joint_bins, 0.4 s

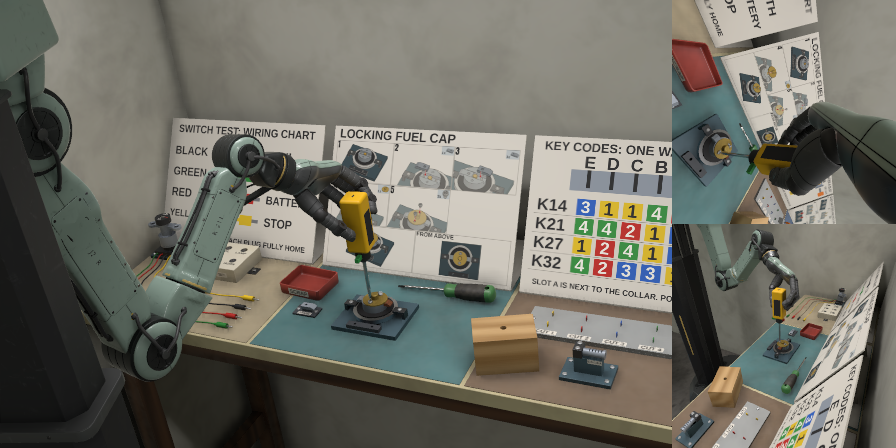R joints 31 6 127 -17 -84 -38, 475 -338 211, -15 -61 -78, 97 -22 -1, 36, tips 20 29 149, 28 83 150, 5 84 150, -16 83 146. Torso joints 705. Camera -899 -640 949, 86 21 -46, 15 -98 -16

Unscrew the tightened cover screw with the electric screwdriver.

128 125 125 128 133 130 46 128 128 128 128 128 128 128 128 128 128 128 128 128
